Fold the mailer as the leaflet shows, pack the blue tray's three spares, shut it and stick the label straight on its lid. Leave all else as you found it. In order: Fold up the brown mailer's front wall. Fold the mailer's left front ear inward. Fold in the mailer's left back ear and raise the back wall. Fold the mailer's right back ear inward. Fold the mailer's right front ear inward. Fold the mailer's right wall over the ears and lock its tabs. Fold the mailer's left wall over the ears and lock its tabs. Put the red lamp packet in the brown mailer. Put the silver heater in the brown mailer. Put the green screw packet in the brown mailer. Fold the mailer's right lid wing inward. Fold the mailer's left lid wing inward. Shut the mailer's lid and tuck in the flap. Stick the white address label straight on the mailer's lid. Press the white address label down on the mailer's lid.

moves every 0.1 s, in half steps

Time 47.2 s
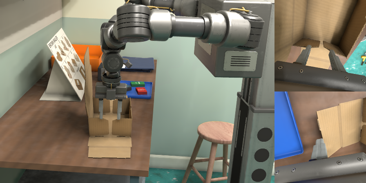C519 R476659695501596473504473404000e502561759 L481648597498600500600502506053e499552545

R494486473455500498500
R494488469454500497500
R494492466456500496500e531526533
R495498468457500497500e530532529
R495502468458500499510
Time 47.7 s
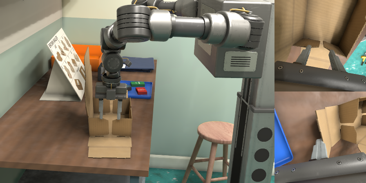C519 R476656690503582443504442418000e511567769 L481648597498600501600502506053e500552545

R496518470465504504507
R497528467477510509521
R497510474489516513500
R493476472496518516540
R488456468500522521540
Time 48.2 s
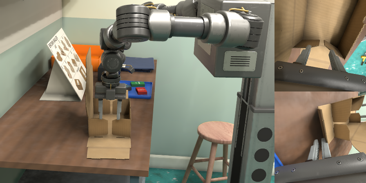C519 R476656684491568427503427432011e518575774 L481648598498600500600502506053e499552545

R486450455504524523540
R485456442504524523540 L503534489
R486464432504520519539
R490476423504514514500e459506461
R491486420506510510500
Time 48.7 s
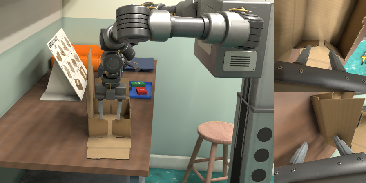C519 R474646672468566432503429430076e515575772 L481648598498600501600502506053e499553545

R493496421509508508500
R495502424514508508497 L501534490
R497508439516506507500
R498508453516502504500
R496506472
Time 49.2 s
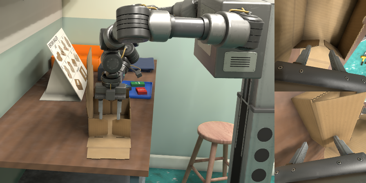C519 R474646655459570442503437422076e502576756 L481648597499600501600501506053e500553545

R495504484504500500500
L503534489
hold
hold
hold
hold
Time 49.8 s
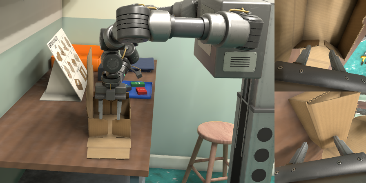C519 R474646653458571443504438421076e500576754 L481648598498600501600502506053e500553545

R496514486509500499494
R496522477518500499487
R496530470528500500500e451472411
R496536477535500501488 L503534489
R495532487539500500500
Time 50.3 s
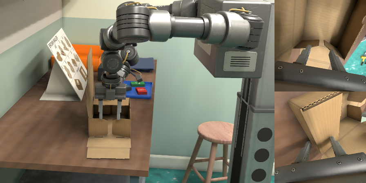C519 R474650649458579455504452413054e492571739 L481648598498600501600501506053e500553545

R495530496539500500489
R495526503539500500500
R495528503539500500496 L501534490
R495532503541502499497
R495534503539502500500
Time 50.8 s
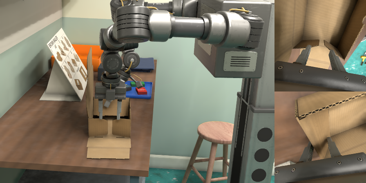C519 R474656649456588482504482402040e485564712 L481648598499600501600501506053e499553545

R495534503537500500500
R496530505531500498493
R495522512520502498500e504498451
R497510518509502499489e498494489
R494502522
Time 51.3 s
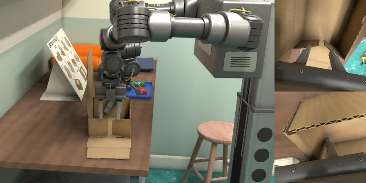C519 R474661650456590501504502400030e485564696 L481648598498600501600501506053e500553545

R494502529502500499492
R493502536504500500494
R493504539506500499490
R493504520503502498490
R492502502502502499474
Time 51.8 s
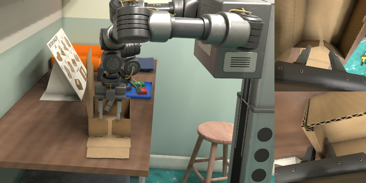C519 R474660654456590499504501400024e485564701 L481648598498600502600502506053e500553545

R494504490500502500500
R493502492500500500500
R493502492
R493502492 L502534487
hold
